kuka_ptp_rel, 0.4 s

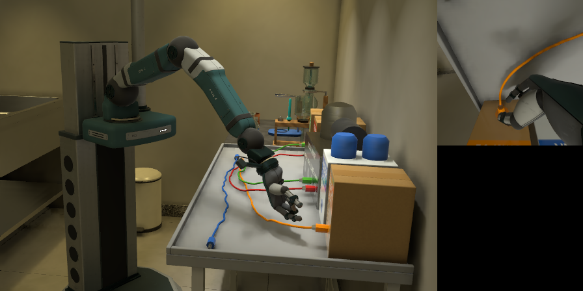R joints 0 58 78 -1 -160, 822 -29 84, 96 -21 -17, -11 27 -96, 14, tips 17 27 124, 18 69 125, 6 43 68. Torso joints 594. Base. Camera 1431 -1042 540, -64 73 -24, 75 66 2

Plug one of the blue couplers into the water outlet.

PTP_REL {A1 2.47, A2 -7.66, A3 12.00, A4 -7.98, A5 27.64}
GRIP(18.1)
SET_index({index_x -0.6, index_y -3.2, index_z 0.6})
SET_middle({middle_x 0.0, middle_y -0.2, middle_z 3.4})
